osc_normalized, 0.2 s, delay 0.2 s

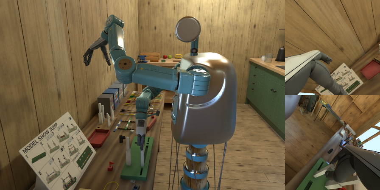R 296 154 140, 1 1 -100, 1 100 1, 13, tips 15 27 124, 15 67 125, 6 43 74. L 541 40 547, 0 0 -100, -100 0 0, 96, tips 15 12 123, 21 -106 124, 4 -106 125. Base. Camera 152 1129 725, 14 -94 -30, -99 -14 -1

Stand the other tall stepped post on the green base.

[0.000, -0.002, 0.133, 0.000, 0.000, 0.000, 0.73, 0.000, 0.000, 0.000, 0.000, 0.000, 0.000, 0.000, 0.000, 0.000, 0.000, 0.000, 0.000, 0.000, 0.000, 0.000, -1.00, 0.000, 0.000, 0.000, 0.000, 0.000, 0.000, 0.000, 0.000, 0.000, 0.000, 0.000, 0.000]
